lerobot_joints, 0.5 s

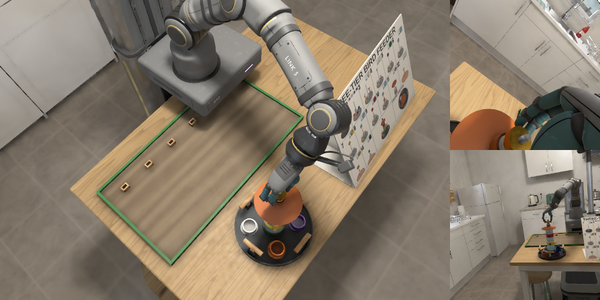R joints -6 42 -32 69 -17 73 92, 527 -217 267, 1 0 -100, -27 -96 0, 27, tips 12 20 104, 20 60 105, 5 59 105. Torso joints 558. Base. Camera 652 -477 1001, -35 32 -88, 76 64 -7
{"j1.pos": -6.2, "j2.pos": 41.6, "j3.pos": -31.7, "j4.pos": 68.9, "j5.pos": -17.2, "j6.pos": 72.5, "j7.pos": 92.3, "grip.pos": 34, "thumb_x.pos": 12.4, "thumb_y.pos": 19.7, "thumb_z.pos": 104.3, "index_x.pos": 19.6, "index_y.pos": 59.7, "index_z.pos": 104.9, "middle_x.pos": 5.3, "middle_y.pos": 59.2, "middle_z.pos": 105.1, "t1.pos": 557.9, "forward.pos": 0.0, "left.pos": 0.0, "turn_left.pos": 0.0}

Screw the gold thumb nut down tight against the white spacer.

{"j1.pos": 5.0, "j2.pos": 21.0, "j3.pos": -18.4, "j4.pos": 96.2, "j5.pos": -20.3, "j6.pos": 32.9, "j7.pos": 44.4, "grip.pos": 41, "thumb_x.pos": 13.0, "thumb_y.pos": 16.7, "thumb_z.pos": 104.3, "index_x.pos": 19.6, "index_y.pos": 61.4, "index_z.pos": 105.0, "middle_x.pos": 5.3, "middle_y.pos": 62.3, "middle_z.pos": 105.2, "t1.pos": 557.9, "forward.pos": 0.0, "left.pos": 0.0, "turn_left.pos": 0.0}
